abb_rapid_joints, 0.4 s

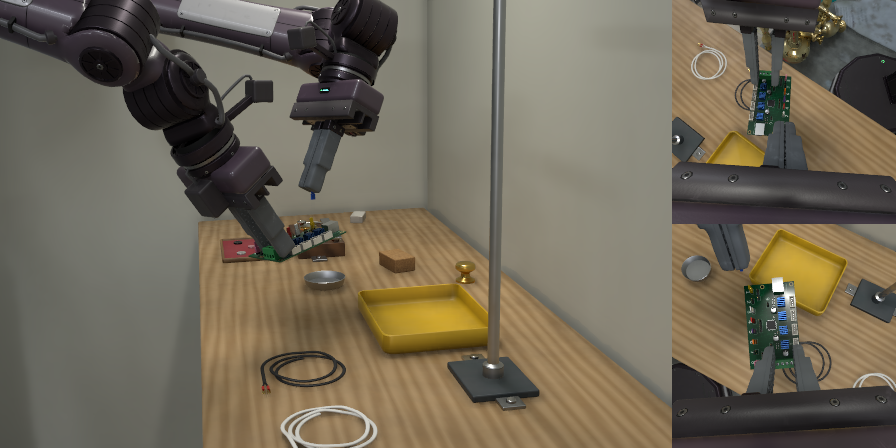R joints 53 4 -67 42 -47 -12 -154, 600 78 135, 20 51 -84, 97 -23 9, 19. L joints 39 -12 45 55 -53 -101 100, 584 171 187, -4 -50 -86, -97 23 -9, 0. Torso joints 930. Camera 1192 -616 375, -57 78 -24, 81 58 -3
T_ROB_R: MoveAbsJ [52.8,3.7,-67.1,42.1,-47.0,-12.0,-154.4], vmax, fine, tool0;
T_ROB_R: g_MoveTo 19.3;
T_ROB_L: MoveAbsJ [38.8,-11.9,45.3,55.2,-52.8,-101.2,100.3], vmax, fine, tool0;
T_ROB_L: g_MoveTo 0.0;
Set_torso [930.2];

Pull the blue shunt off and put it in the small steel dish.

T_ROB_R: MoveAbsJ [52.7,3.7,-67.1,42.2,-47.0,-12.0,-154.3], vmax, fine, tool0;
T_ROB_R: g_MoveTo 0.0;
T_ROB_L: MoveAbsJ [39.1,-11.6,45.5,55.0,-52.7,-101.4,100.1], vmax, fine, tool0;
